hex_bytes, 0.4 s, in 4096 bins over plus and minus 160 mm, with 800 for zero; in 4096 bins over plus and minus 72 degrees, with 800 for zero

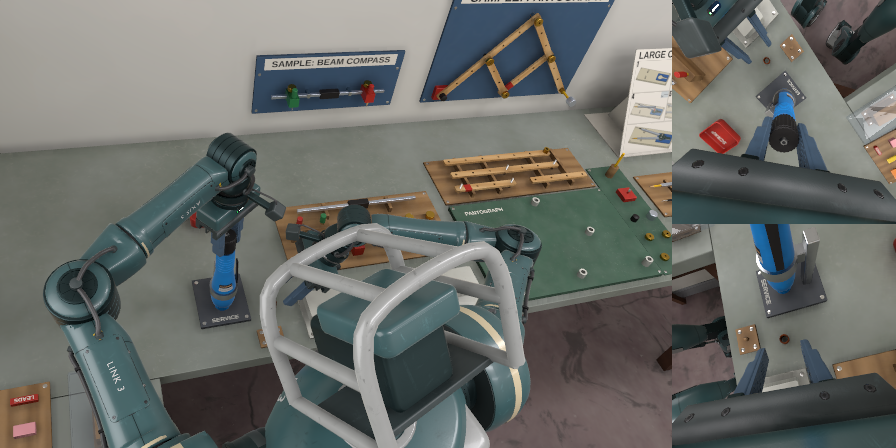R 82 1049 742, -48 87 -13, -25 0 97, 46. L -44 903 727, 0 100 0, -57 0 -82, 33. Base. Camera 1112, 13 74 66, 99 -17 0

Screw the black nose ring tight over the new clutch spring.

80080080080080080095C7FE7F78037FD803D07FFF800800800
